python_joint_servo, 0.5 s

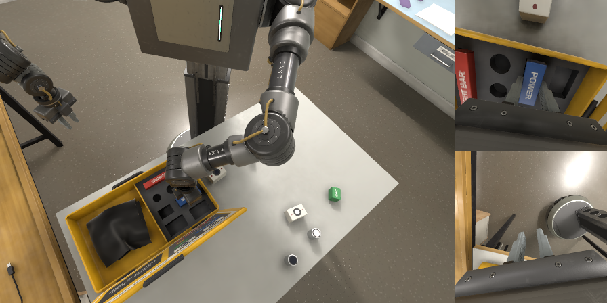R joints 95 71 -124 132 -67 -17 71, 319 -421 149, 0 0 -100, -97 25 0, 24. L joints 79 2 -115 81 -63 -7 124, 484 43 52, 0 0 -100, 71 70 0, 33. Torso joints 846. Camera 720 153 875, -48 0 -88, -15 98 9
right.servo_j([1.665, 1.245, -2.157, 2.299, -1.161, -0.300, 1.238])
right.gripper.move(0.024)
left.servo_j([1.377, 0.037, -2.012, 1.417, -1.100, -0.124, 2.171])
left.gripper.move(0.033)
torso.move(0.846)

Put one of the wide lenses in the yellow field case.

left.servo_j([1.384, 0.043, -2.006, 1.426, -1.107, -0.123, 2.181])
left.gripper.move(0.054)
